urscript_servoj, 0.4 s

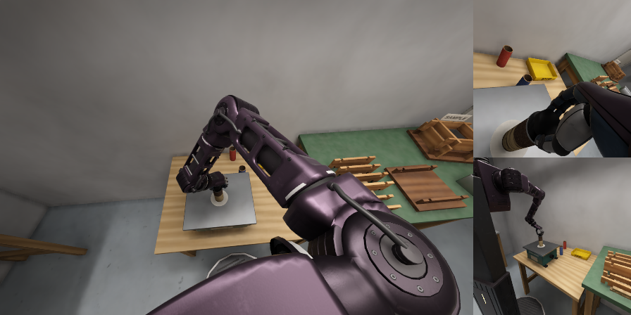R joints 88 1 -143 90 -102 73 -9, 440 -85 307, 0 0 -100, 28 -96 0, 34, tips 13 16 104, 18 63 105, 3 62 105, -10 57 102, -23 59 92. Torso joints 919. Base. Head -25 53. Camera 118 -31 931, 54 -25 -80, -42 -91 0
servoj([1.5341, 0.0186, -2.5001, 1.5736, -1.7886, 1.2778, -0.1558])
rq_move(147)
set_thumb([0.013, 0.016, 0.104])
set_index([0.018, 0.063, 0.105])
set_middle([0.003, 0.062, 0.105])
set_ring([-0.010, 0.057, 0.102])
set_little([-0.023, 0.059, 0.092])
set_torso([0.919])
set_base([0.000, 0.000, 0.0000])
set_head([-0.4339, 0.9292])

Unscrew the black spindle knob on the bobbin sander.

servoj([1.5159, 0.2456, -2.5059, 1.8805, -2.5550, 1.2109, -0.5630])
rq_move(194)
set_thumb([0.014, 0.036, 0.100])
set_index([0.017, 0.050, 0.103])
set_middle([0.004, 0.055, 0.103])
set_ring([-0.010, 0.056, 0.102])
set_torso([0.920])
set_base([0.000, 0.000, 0.0001])
